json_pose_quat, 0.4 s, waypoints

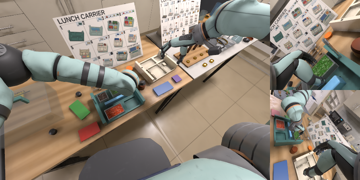R 451 -281 212, 0 0 -100, 67 74 0, 56, tips 12 5 105, 18 73 106, 3 73 105. L 470 -51 41, 0 3 -100, -97 -25 -1, 47, tips 13 -8 105, 17 -68 105, 3 -68 105. Base. Camera 182 -25 506, 47 -19 -86, -28 -96 6
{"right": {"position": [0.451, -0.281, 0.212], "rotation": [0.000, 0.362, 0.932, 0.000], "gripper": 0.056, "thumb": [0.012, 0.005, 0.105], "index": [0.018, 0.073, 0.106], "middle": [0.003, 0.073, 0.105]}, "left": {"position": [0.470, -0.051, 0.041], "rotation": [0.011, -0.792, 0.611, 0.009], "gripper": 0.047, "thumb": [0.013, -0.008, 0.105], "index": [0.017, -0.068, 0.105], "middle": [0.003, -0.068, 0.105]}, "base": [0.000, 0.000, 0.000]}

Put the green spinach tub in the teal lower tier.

{"right": {"rotation": [0.001, 0.362, 0.932, -0.001], "gripper": 0.055, "index": [0.017, 0.073, 0.106]}, "left": {"position": [0.470, -0.051, 0.036], "rotation": [0.011, -0.792, 0.611, 0.008], "gripper": 0.032, "thumb": [0.013, -0.019, 0.104], "index": [0.017, -0.062, 0.105], "middle": [0.004, -0.065, 0.105]}}
